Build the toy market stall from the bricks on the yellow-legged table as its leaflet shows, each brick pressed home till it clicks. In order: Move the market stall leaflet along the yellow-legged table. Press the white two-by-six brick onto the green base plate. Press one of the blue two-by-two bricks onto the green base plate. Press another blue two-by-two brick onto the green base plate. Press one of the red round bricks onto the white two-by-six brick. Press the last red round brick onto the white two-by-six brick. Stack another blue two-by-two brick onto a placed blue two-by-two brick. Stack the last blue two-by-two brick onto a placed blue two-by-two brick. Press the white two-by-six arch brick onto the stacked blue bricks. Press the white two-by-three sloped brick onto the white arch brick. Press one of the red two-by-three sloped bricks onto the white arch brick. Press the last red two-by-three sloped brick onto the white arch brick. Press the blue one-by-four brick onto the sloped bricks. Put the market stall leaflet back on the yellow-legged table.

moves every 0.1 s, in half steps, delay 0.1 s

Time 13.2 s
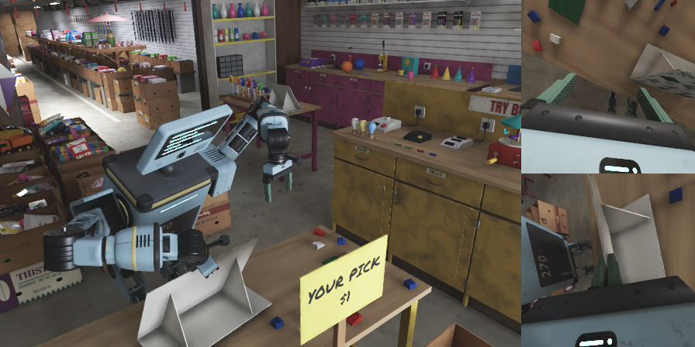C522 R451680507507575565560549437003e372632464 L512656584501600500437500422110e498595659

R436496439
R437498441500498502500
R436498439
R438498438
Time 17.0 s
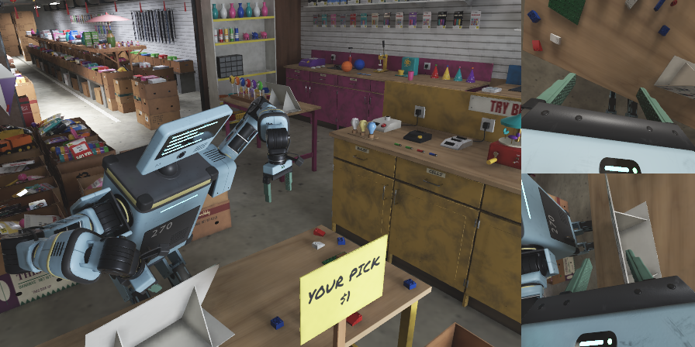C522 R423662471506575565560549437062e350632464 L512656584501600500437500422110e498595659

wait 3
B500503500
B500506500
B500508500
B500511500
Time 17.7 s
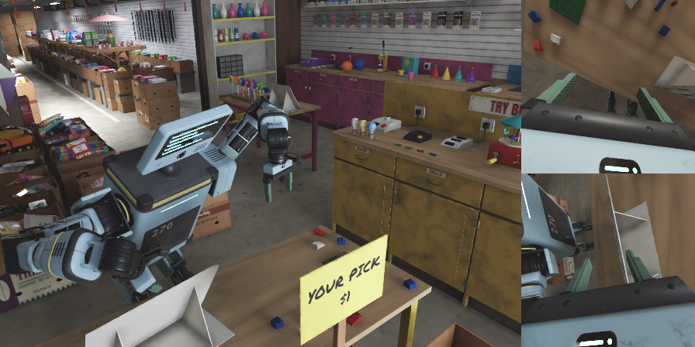C522 R424662472506575565560549437062e351632466 L513656585501600500437500422110e500595661

B500514500
B500516500
B500518500
B499521500
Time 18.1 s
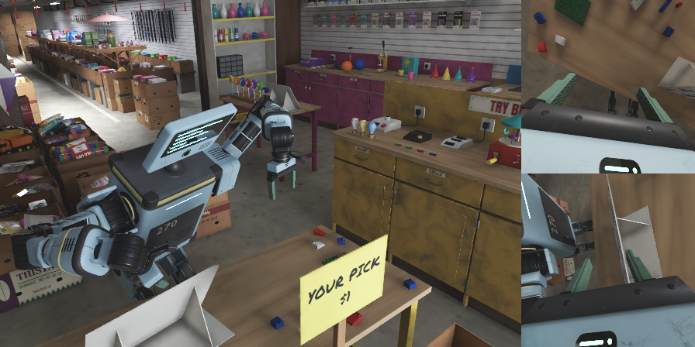C522 R428662477506575565560549437062e355632471 L517656590501600500437500422110e504595666

B499524500
B500526500
B500527500
B500529500
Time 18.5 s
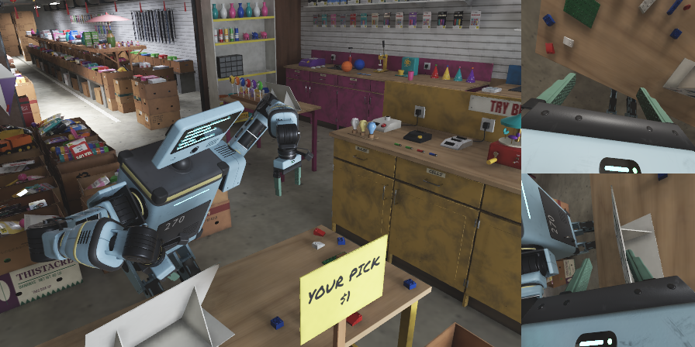C522 R434661486506575565560549437062e362632480 L523656599501600500437500422110e511595675

B500531500
B499533500
B499535500
B500536500
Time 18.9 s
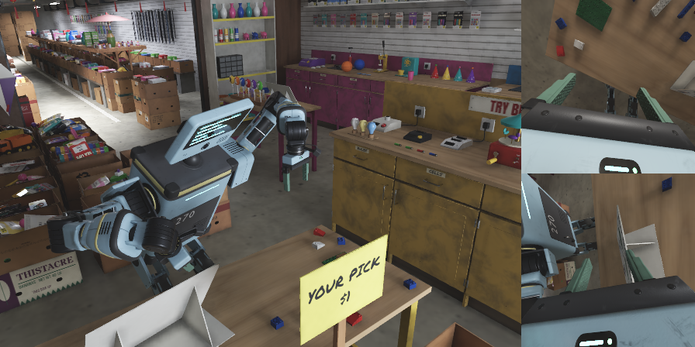C522 R443662496506575565560549437062e371632491 L532656609501600500437500422110e519595686

B500537500
B499538500
B499539500
B500540500
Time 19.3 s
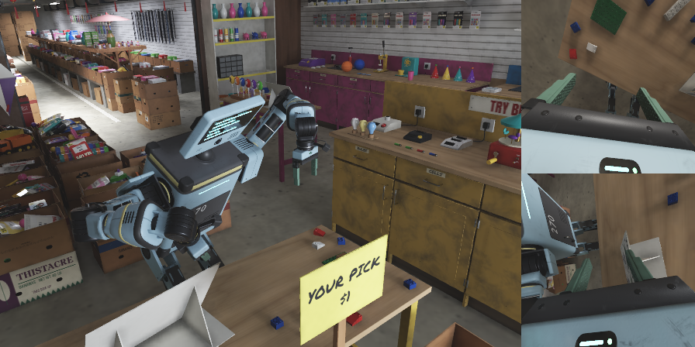C522 R452662507506575565560549437062e379632500 L541656620501600500437500422110e527595695

B500540500
B500540500
B499540500
B499540500
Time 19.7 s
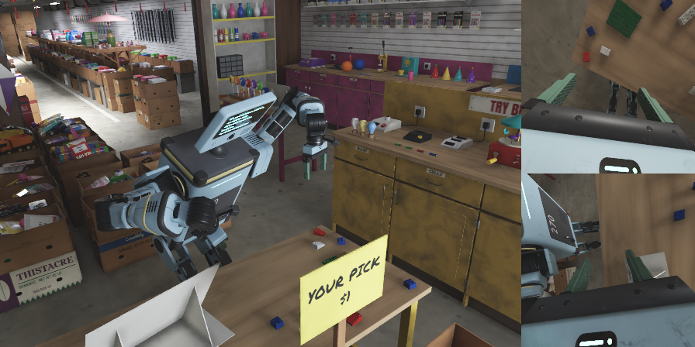C522 R464662523506575565560549437062e392632517 L553656635501600500437500422110e541595712

B499539500
B500539500
B500538500
B500537500
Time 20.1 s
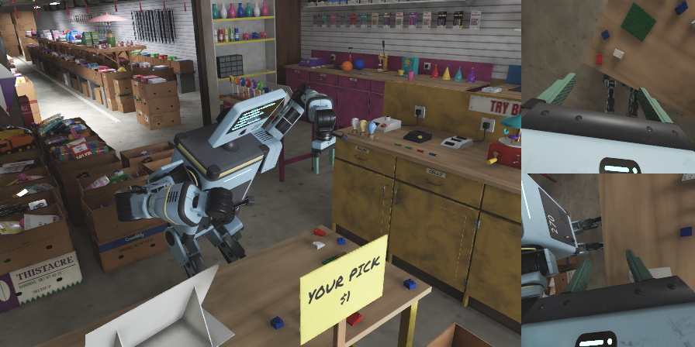C522 R475662536506575565560549437062e403632531 L563656649501600500437500422110e551595725

B499536500
B499535500
B500533500
B500532500
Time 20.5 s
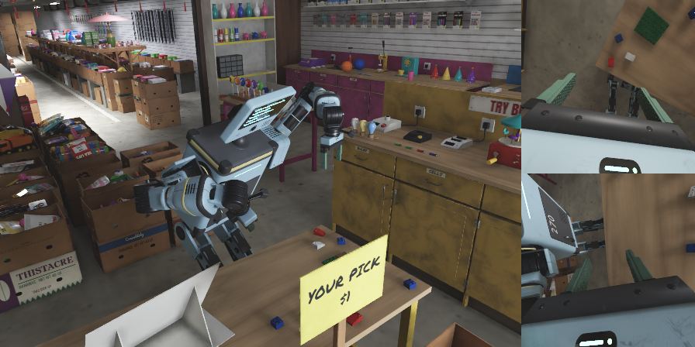C522 R484661548506575565560549437062e412632542 L573656661501600500437500422110e561595737

B500530500
B499528500
B499525501
B500523500
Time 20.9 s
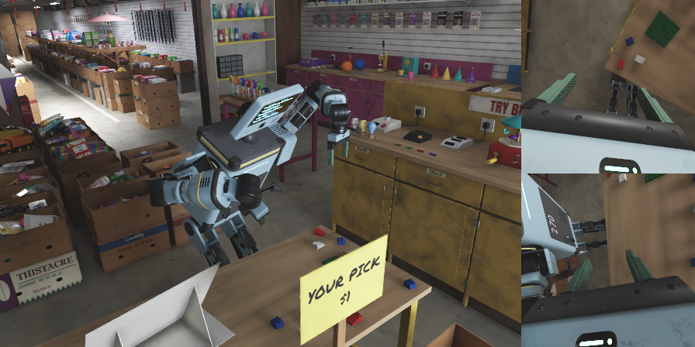C522 R492662558506575565560549437062e420632552 L581656671501600500437500422110e568595747

B500521500
B500519500
B500517500
B500514500
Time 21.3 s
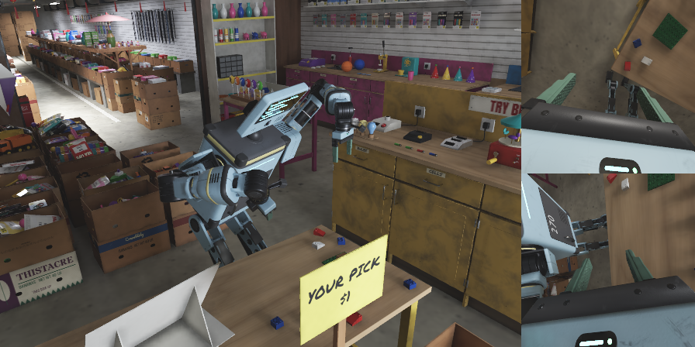C522 R498662565506575565560549437062e425632559 L587656678501600500437500422110e574595753

B500511500
B500508500
B500506500
hold
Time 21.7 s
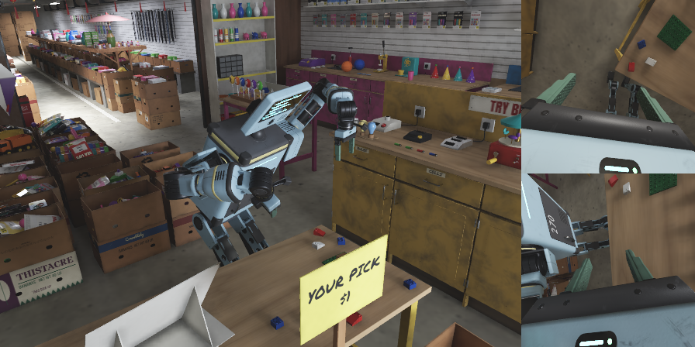C522 R501662568506575565560549437062e428632562 L590656681501600500437500422110e576595756

hold
hold
hold
hold
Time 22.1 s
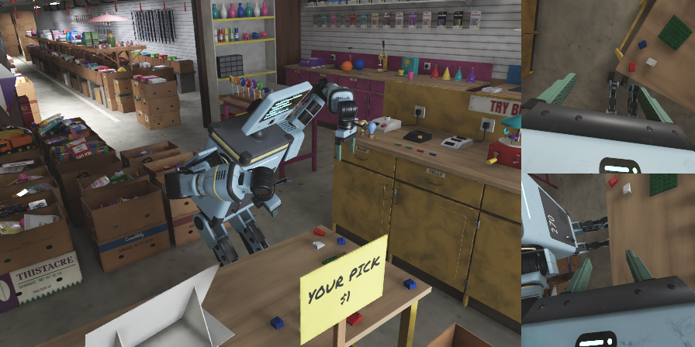C522 R501662569506575565561549438062e428632562 L590656681501600500437500422110e576595757

R502500500
R507496495499494496500
R517500489497486492500
R537526476494472487500
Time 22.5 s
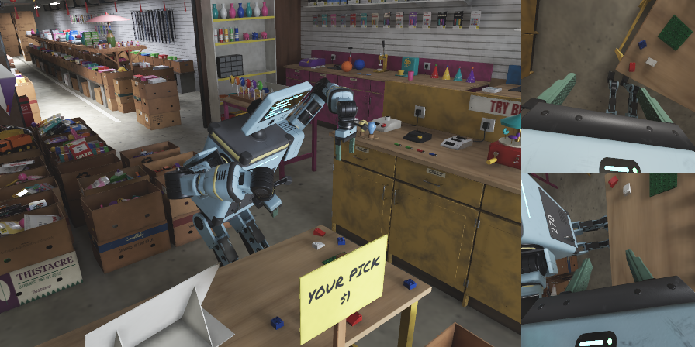C522 R502661568506576565563548439062e430631561 L590656682501600500437500422110e576595757

R555556464489458479500
R567580458486450476500
R568594454482448476500e593520499
R568600454478448477500
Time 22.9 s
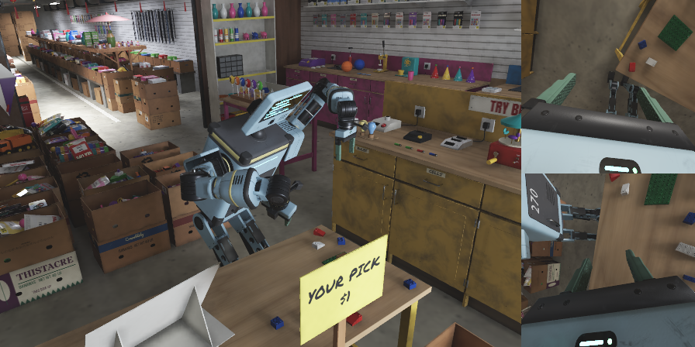C522 R514674560498580559586532460062e449635560 L590656682501600500437500422110e576595757

R568600454474450477500
R568604452472452478500
R568604452471454480500
R568604452469456480500
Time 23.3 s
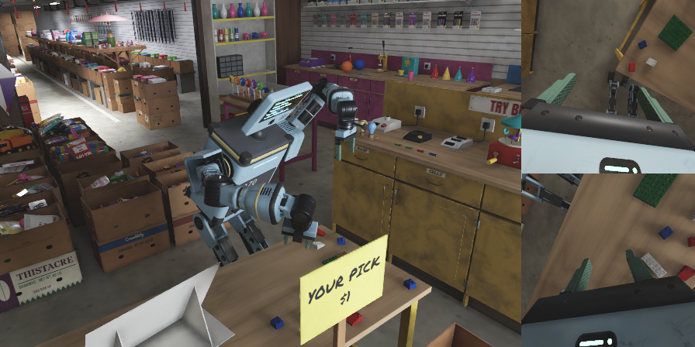C522 R528696550492590542599513490062e466643563 L590656682501600500437500422110e576595757

R568604452467456481500e566536521
R566602452465460483500
R562596453465464485500
R553584460468470487500
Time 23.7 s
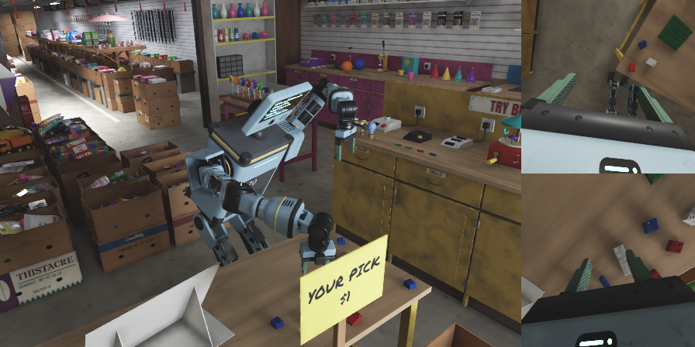C522 R542718540495598518598502520062e480652568 L590656682501600500437500422110e576595757

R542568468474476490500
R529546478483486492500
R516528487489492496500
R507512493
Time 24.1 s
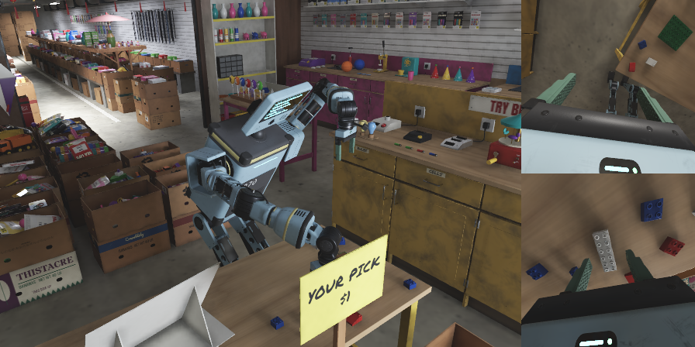C522 R550731534499600502594500535062e486658571 L590656682501600500437500422110e576595757

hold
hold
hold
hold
